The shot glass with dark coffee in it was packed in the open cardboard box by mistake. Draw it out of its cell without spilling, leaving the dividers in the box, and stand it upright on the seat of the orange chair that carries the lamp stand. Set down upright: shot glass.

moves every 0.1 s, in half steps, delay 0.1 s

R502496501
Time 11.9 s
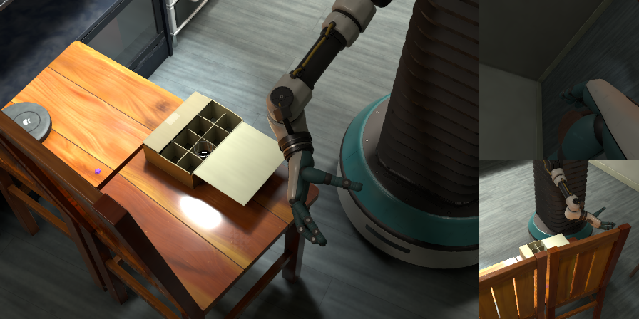C556 R539752393577503437441539429096t515488623i521606624m504606625r487607622l472604602e561698492

hold
Ri501500500r500489501l500498501
Ri502500500m501500500r500458494l502476507
Ri502500500m502500500r502437467l506446496
Rm502500500r503449447l507439468
Rr502476456l505461455
Rr501496479l501489465
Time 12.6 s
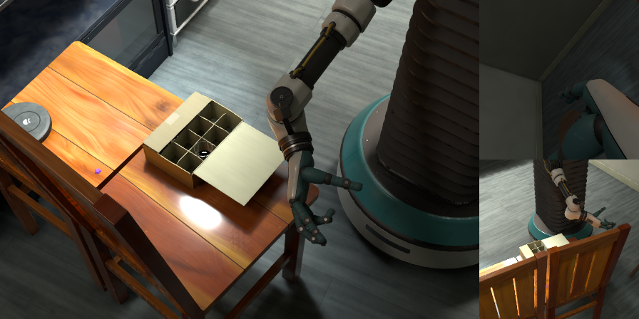C556 R539752393577502437441539429096t515488623i523606624m506606625r490539574l479538577e561698492

Rl500501484
Rt503499500r500501496l501500496
Rt514487495l501499500
Rt514481491
Rt514483490
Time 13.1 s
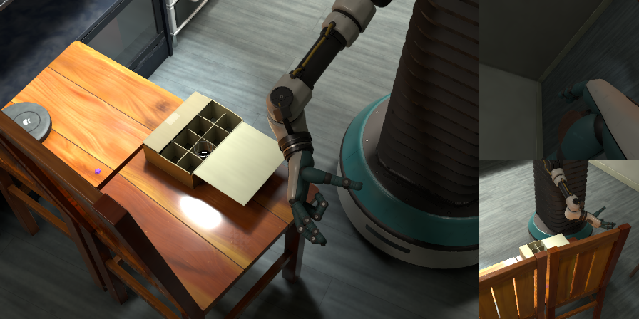C556 R539752393577503437441539429096t526478619i523606624m506606625r490540567l479538563e561698492

Rt515490492
Rt514495495
Rt510499497
Rt511498496
Rt511496494
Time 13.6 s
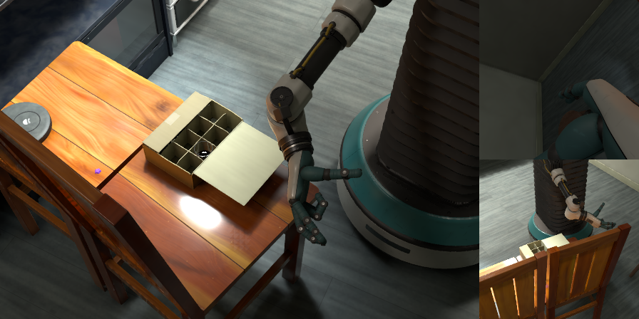C556 R539752393577503437441539429096t546470612i523606624m506606625r490540567l479538563e561698492

Rt509498495
Rt512498494
Rt512499494
Rt511500495
Rt511498492
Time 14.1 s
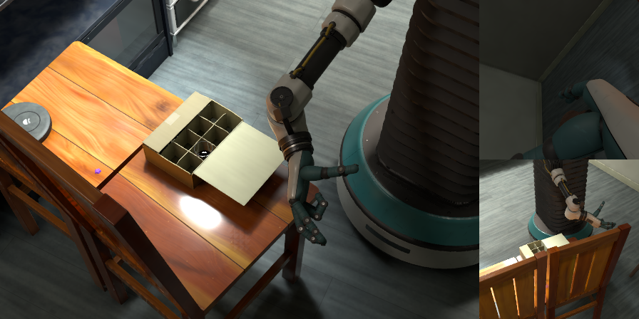C556 R539752393577503437441539429096t565474606i523606624m506606625r490540567l479538563e561698492

Rt511497491
Rt511498490
R501496504503500503500t512500491
R498494509507500508500t510500491
R492492517510500514500
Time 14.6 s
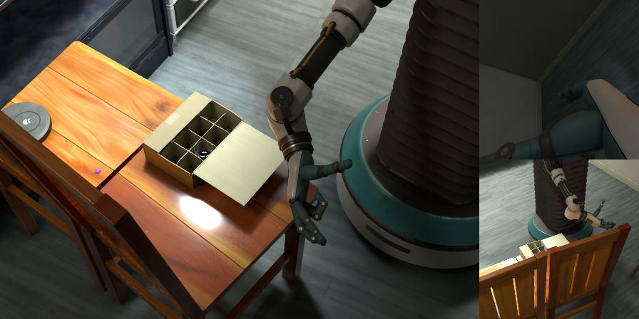C556 R539752393577505437440539430096t582477597i523606624m506606625r490540567l479538563e563700494

R485490527511498517500
R476490540514498519500
R469490551517500522500
R463490559517500524500
R460490562517498524500
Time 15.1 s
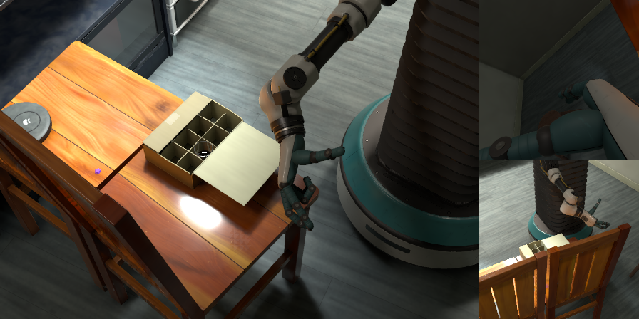C556 R533752403575525439434537434096t586474590i523606624m506606625r490540567l479538563e568707505

R459492566518498526500
R459492566521498527500
R461492566521498527500
R460490564521498529500
R460492564524498531500
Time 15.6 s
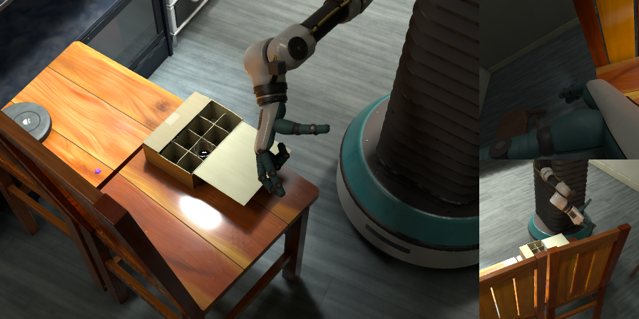C556 R521751420567552447427532439096t586474590i523606624m506606625r490540567l479538563e567710516

R460494564524498531500
R460496564524498531500
R459496566524498531500
R461496566524498531500
R461498566524498531500
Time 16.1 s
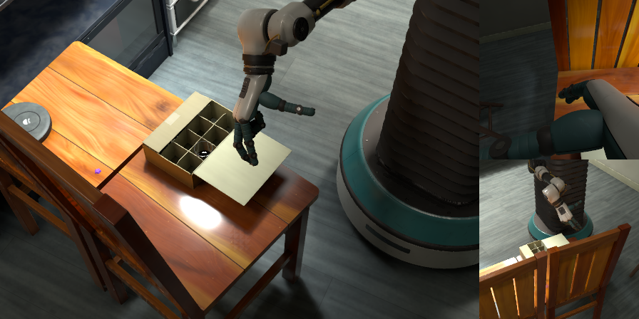C556 R510752437550578461420523444096t586474590i523606624m506606625r490540567l479538563e566711525

R460498564523498529500
R458498564523498529500
R458498564521498527500
R461500566521498527500
R460500564520498525500
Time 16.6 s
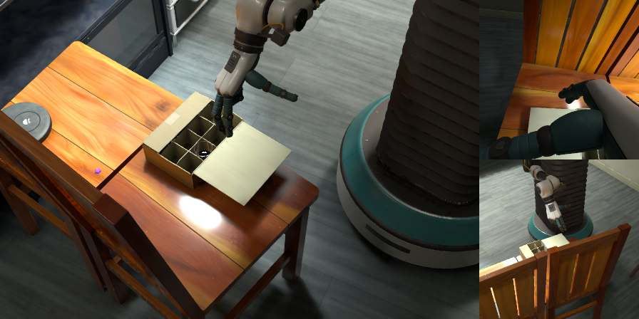C556 R497753457526595481416512447096t586474590i523606624m506606625r490540567l479538563e564710533

R463500559518498526500
R466500554517498524500
R472500546516500520500
R478500538514500519500
R484500530513500517500
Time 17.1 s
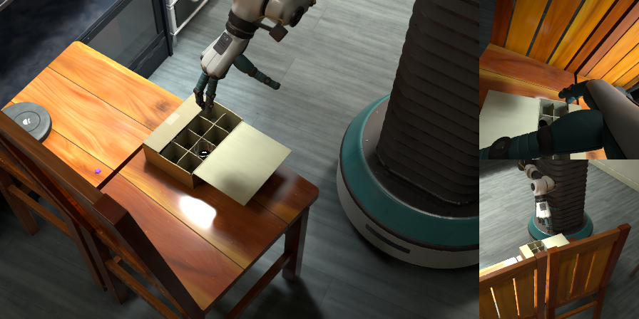C556 R487754470507600495415504447096t586474590i523606624m506606625r490540567l479538563e564710539

R488500522510498514500
R492498515
R497498509503500503500
hold
hold
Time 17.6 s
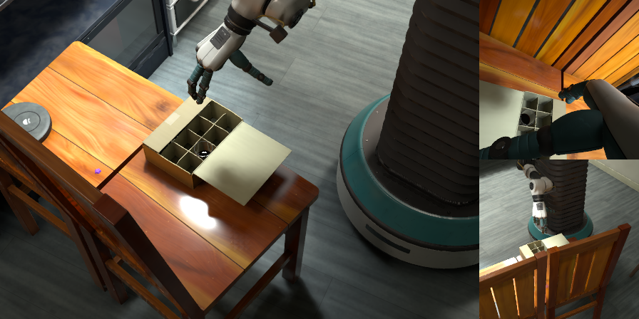C556 R485754474501600501416501446096t586474590i523606624m506606625r490540567l479538563e564710541

hold
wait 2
R504492501
hold
hold
R502496499
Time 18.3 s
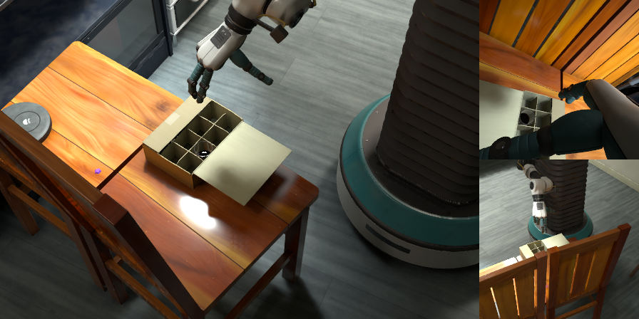C556 R485754474501600501415501447096t586474590i523606624m506606625r490540567l479538563e565710541

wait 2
R502500499
R502512501e497514503
R502530501e495530506
R503546503e496544507
R502552501500500500500e497546505
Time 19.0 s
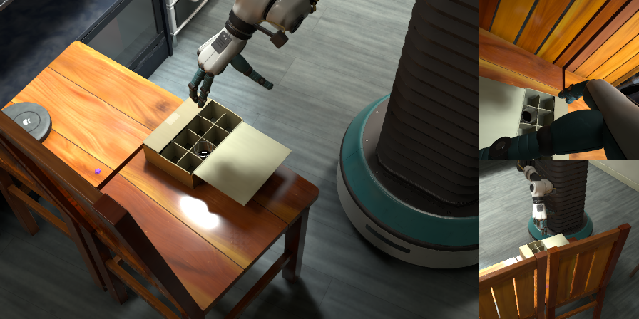C556 R485762474501600501416501447096t586474590i523606624m506606625r490540567l479538563e565715541

R502550499e497546503
R502544499e495546504
R502536499500500500500e492544507
R502536501e492544507
R502538499e492544507
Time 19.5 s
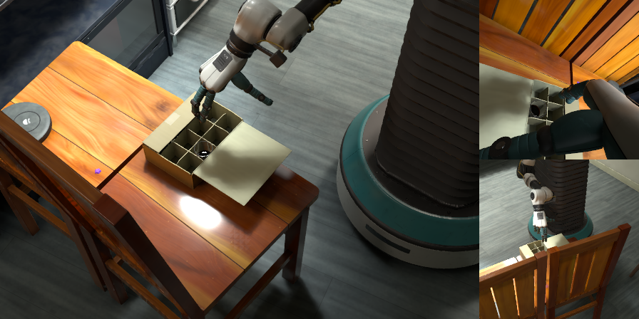C556 R486774474501600501416502447096t586474590i523606624m506606625r490540567l479538563e564727542

R502540499e492544507
R502538499e492544509
R500534500e490544509
R500528500e487542512
R499514498498500501500e485536513
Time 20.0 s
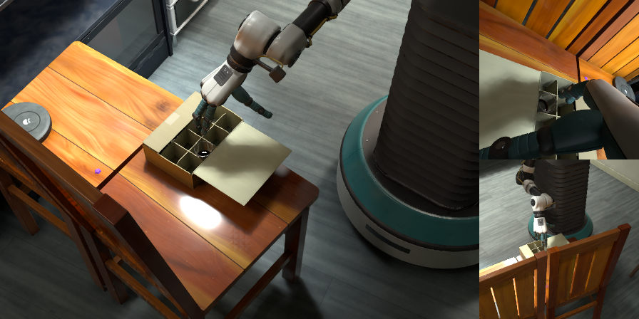C556 R485783474501600501415502447096t586474590i523606624m506606625r490540567l479538563e562738544

R501500498
R501492498499500502500
hold
hold
hold
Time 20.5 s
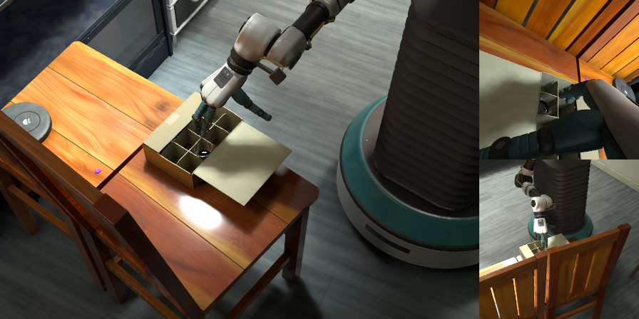C556 R485783474500600500415500447096t586474590i523606624m506606625r490540567l479538563e561741545

R501502502
R501508498
R503518495
R503530491
R502538491
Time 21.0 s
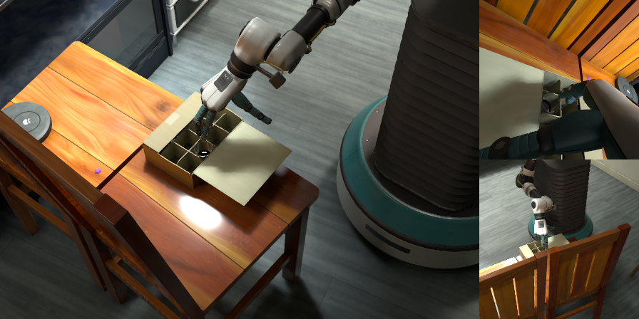C556 R485789473501600500415501447096t586474590i523606624m506606625r490540567l479538563e562742543

R502538493
R501532498
R502524499
R500518500
R502516499
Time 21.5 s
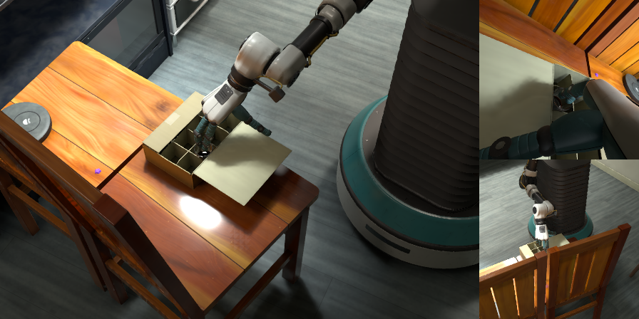C556 R485796472500600500415501447096t586474590i523606624m506606625r490540567l479538563e565744539

R502514499
R500514500
R500512500
R500506500
hold
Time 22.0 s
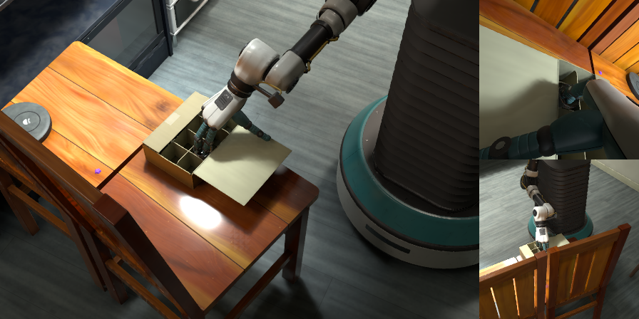C556 R485800472500600500416500447096t586474590i523606624m506606625r490540567l479538563e565744538

hold
Rm498492500
Rm498485501
Rm498485501
Rm499487501
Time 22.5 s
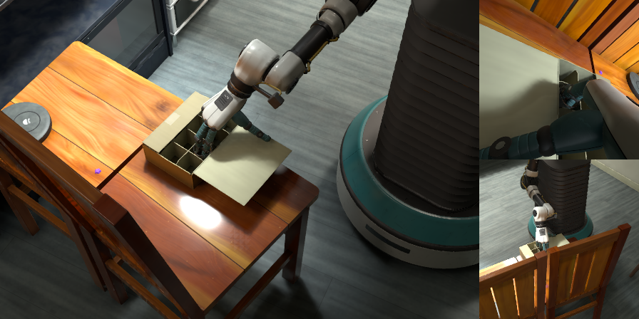C556 R485800472500600500416500447096t586474590i523605624m504592626r490540567l479538563e565744538

Rm499488500
Rm498487499
Rm498486498
Ri502503499m498486497
Rm498486498
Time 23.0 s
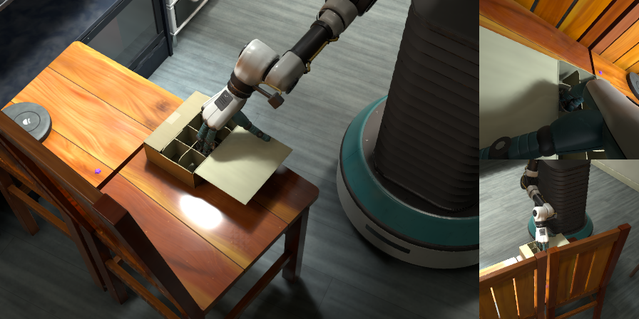C556 R485800472500600500416500446096t586474590i521601626m503584626r490540567l479538563e565744538

R502498501
Ri503507498m499489498
Ri504508498m499490498
hold
R502496499
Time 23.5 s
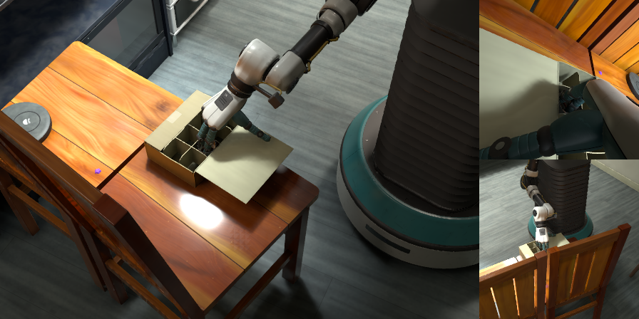C556 R485800472500600500416500446096t586474590i520599626m502582626r490540567l479538563e565744538

R500494500
R499486498
R499478498m500491498
R499468498
R500462500i504509497
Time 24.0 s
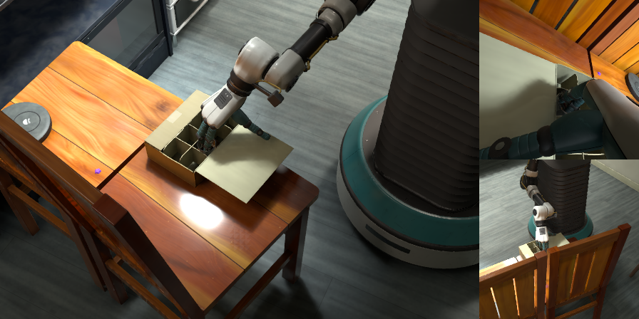C556 R484796472500600500415501447096t586474590i520598626m503581626r490540567l479538563e564744539

R500454500
R502446499
R502444499i504510497m499492499
R502444499
R502452499
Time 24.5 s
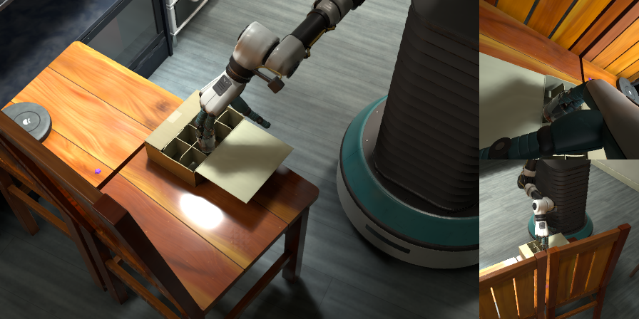C556 R484783471500600500415500447096t586474590i521598626m503581626r490540567l479538563e561742542

R500464500
R502478499m499491498
hold
hold
hold
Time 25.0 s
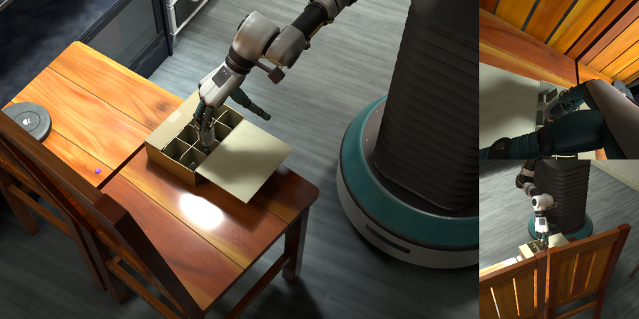C556 R484780471500600500415501447096t586474590i520598627m503581626r490540567l479538563e559741543

R495496506500502500500
R487496512
R474494524500504500500
R463496536500506500500
R448496549500506500500
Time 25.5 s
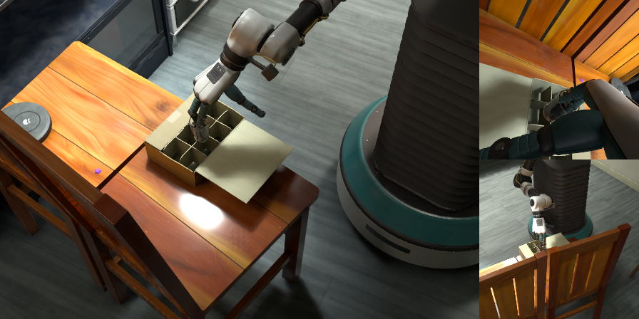C556 R478780477501600500414501449096t586474590i521598627m503581626r490540567l479538563e555738547

R438496558500506500500i504510497
R431496564501506502500m499492499
R429496565501508502500
R429494565500508500500
R427494565498508501500
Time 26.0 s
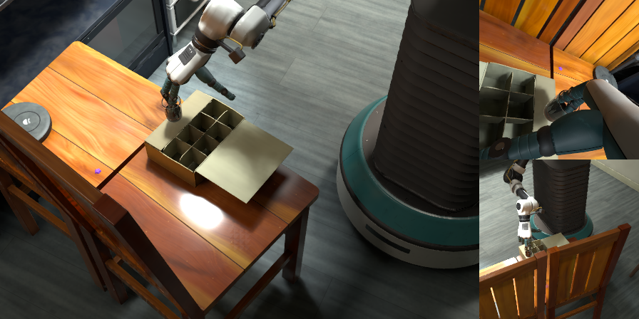C556 R460780493501600500411502455096t586474590i521599626m502582627r490540567l479538563e543726556

R428494567499508502500m499491498
R430496566501506502500
R429500565501506502500
R431506564501506502500
R438522558501506502500
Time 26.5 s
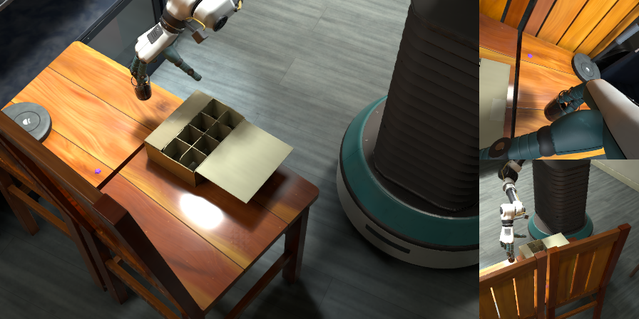C556 R441782510501600500408501460096t586473590i520599626m502581626r490540567l479538563e535719556

R449538546501506502500
R469552530
R484554517
R496548507
R502538499
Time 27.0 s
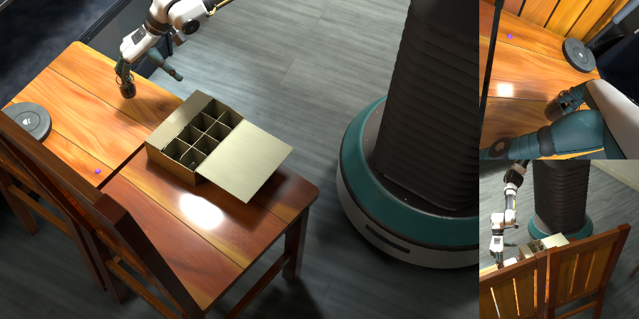C556 R434794516501600500408501462096t586473590i521599626m502581626r490540567l479538563e531722543

R504526499m499492499
R504516499
R502510501
R504506499
hold
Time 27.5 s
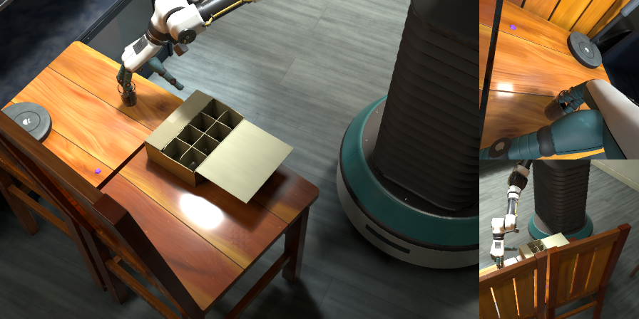C556 R434800516501600500408501462096t586473590i521599626m502582627r490540567l479538563e531722537

hold
hold
hold
hold
R505492503
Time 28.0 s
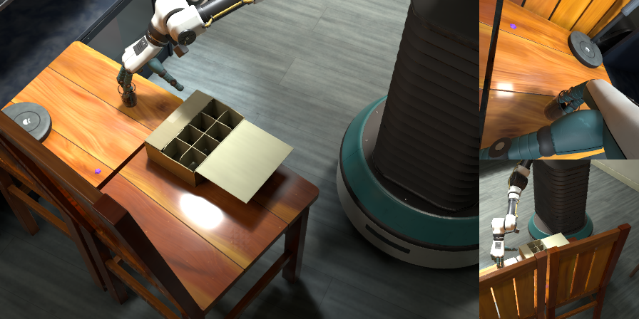C556 R434800516500600500408501462096t586473590i521599626m502582627r490540567l479538563e531723537

hold
hold
hold
R504494501500500500500t487501512i503506498m502514499r500500499l500501497
R506494500t454507528i504509497m503529497
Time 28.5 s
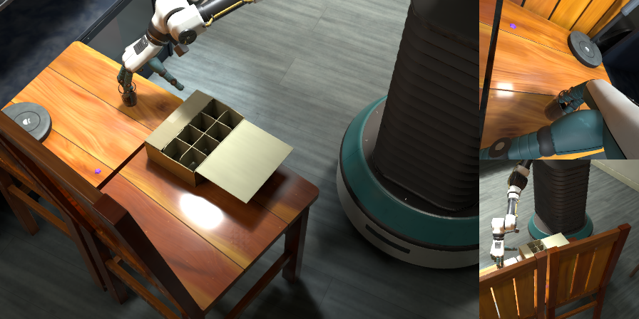C556 R434800516501600500408501462096t579474597i522602625m503589627r490540566l479538561e531723538

R509494502t436514530i504509497m504533495
R511494503i502504499m504518497
R512494505i500499500m501501500
R514494504t492503501m500493502
R516496504t496501501i499498501
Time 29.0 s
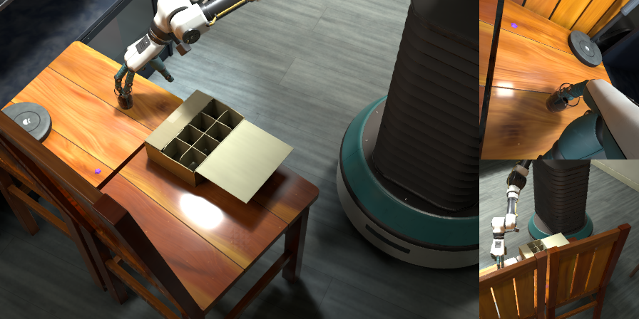C556 R436799517501600500408501462096t520487623i524604625m507609624r490540566l479539560e533723541

R516496504t494501500
R511492503t496501500i500503499m499498501
R507486502t498500500m500499500
R504476501
R505470503
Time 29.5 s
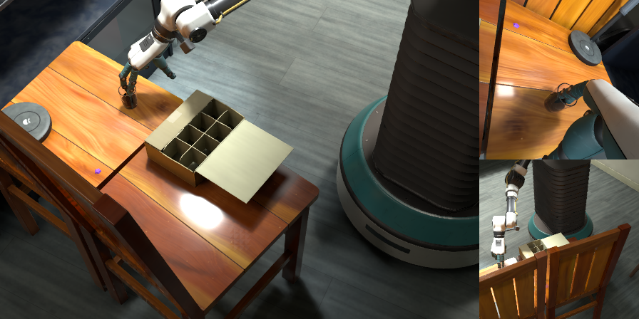C556 R438798518501600500408501462096t515488623i524606624m506606625r490540566l479539560e534724546

R504460501
R504454501
R507448504498500507500
R517448509494500514500
R532452516493502519500
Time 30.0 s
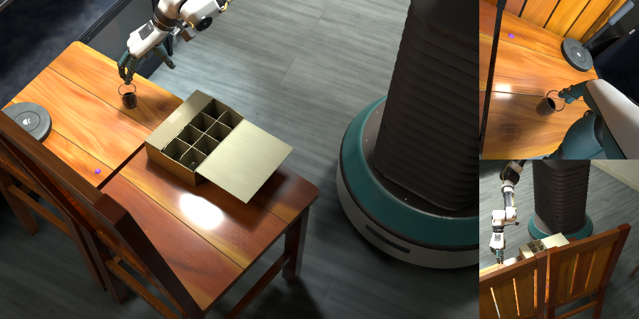C556 R440786519494600498408494462096t515488623i524606624m507606625r490540566l479539560e536719558

R541458517491502519500
R539470513491500519500
R531482507492498515500
R520492503494498508500
hold
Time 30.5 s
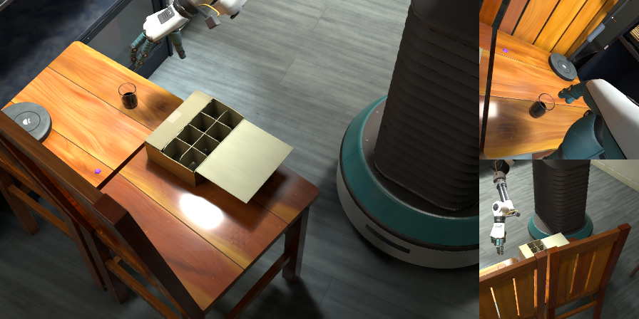C556 R446781521482598493409481463096t515488623i524606624m507606625r490540566l479539560e541710574

hold
hold
hold
hold
R501496504
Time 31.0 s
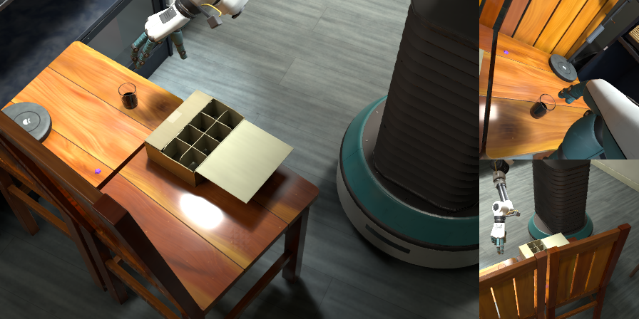C556 R446781521482598492409480463096t515488623i524606624m507606625r490540566l479539560e541710574

hold
R502496501
hold
hold
hold
